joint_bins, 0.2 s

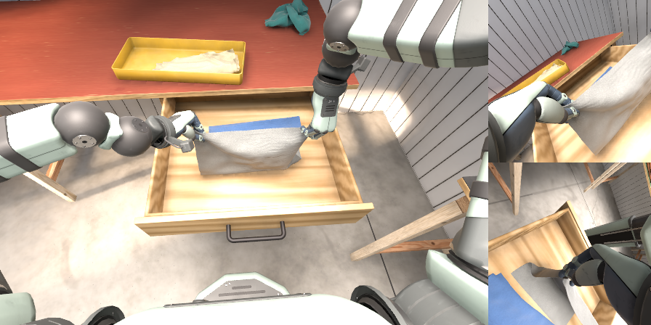R joints 132 22 40 90 62 -52 141, 490 -199 923, 39 16 -91, -91 -7 -41, 0, tips 11 45 101, 17 34 102, 3 45 106, -11 38 102. L joints 97 51 85 124 47 26 -31, 493 75 904, 6 -39 -92, -97 20 -15, 0, tips 13 -37 104, 18 -42 106, 3 -39 106, -11 -38 102. Torso joints 652. Base. Head -4 58. Camera 123 -4 1370, 53 -4 -85, -7 -100 0

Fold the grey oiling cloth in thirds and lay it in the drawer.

121 126 127 123 125 131 127 0 128 128 128 128 128 128 128 128 128 128 128 128 122 127 125 122 119 130 119 0 128 128 128 128 128 128 128 128 128 128 128 128 128 128 128 128 128 128
